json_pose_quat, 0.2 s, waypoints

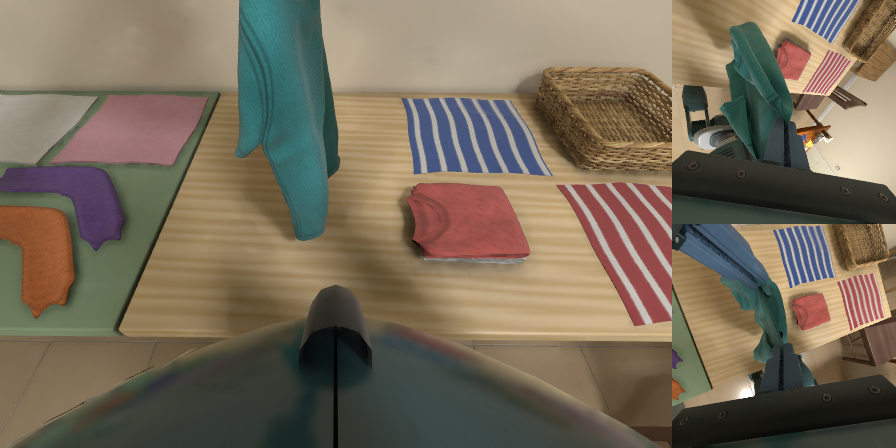R 367 56 396, 29 -35 -89, -11 -94 33, 2. L 467 60 397, -27 -57 -78, 18 -82 54, 4. Base. Head 0 52. Camera 104 0 429, 62 0 -79, 0 -100 0
{"right": {"position": [0.367, 0.056, 0.396], "rotation": [0.173, 0.972, -0.031, 0.154], "gripper": 0.002}, "left": {"position": [0.467, 0.060, 0.397], "rotation": [0.295, 0.942, 0.045, -0.156], "gripper": 0.004}, "base": [0.000, 0.000, 0.000], "head": [-0.001, 0.906]}

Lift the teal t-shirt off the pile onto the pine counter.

{"right": {"rotation": [0.173, 0.972, -0.032, 0.154], "gripper": 0.006}, "left": {"position": [0.468, 0.059, 0.398], "rotation": [0.295, 0.942, 0.045, -0.155], "gripper": 0.000}, "base": [-0.001, 0.029, -0.002], "head": [0.001, 0.906]}
